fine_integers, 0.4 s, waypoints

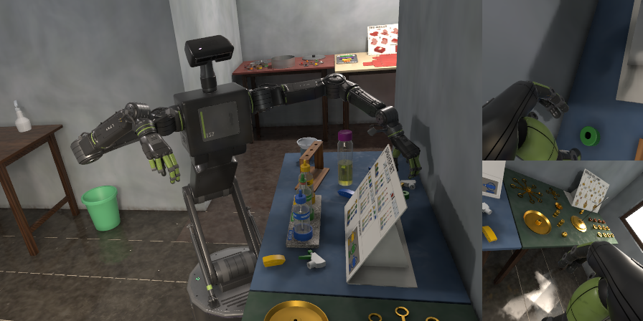R 455 -287 1116, 10 2 -99, 97 22 11, 73, tips 15 3 125, 24 91 125, 7 91 125, -10 40 66, -22 39 60. L 522 572 911, -4 1 -100, -98 -18 3, 52, tips 15 -14 124, 24 -80 126, 7 -80 125, -10 -40 66, -21 -39 59. Base. Camera 1596 -424 1642, -87 29 -41, 36 93 -11
45525,-28669,111557,19196,23992,1256,7261,1531,294,12471,2395,9052,12545,660,9058,12516,-982,4014,6589,-2157,3892,5967,52165,57186,91083,24071,-19983,-572,5158,1490,-1359,12417,2383,-8049,12553,661,-7985,12533,-1025,-4020,6648,-2125,-3909,5949,0,0,0

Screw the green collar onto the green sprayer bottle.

45508,-28685,111548,19204,24000,1279,7259,1535,299,12472,2387,9092,12551,663,9056,12520,-986,4028,6592,-2138,3890,5969,52581,57659,88456,25094,-18893,39,5185,1498,-1338,12419,2382,-8063,12554,576,-8005,12524,-1037,-4020,6609,-2091,-3901,5954,10,23,3
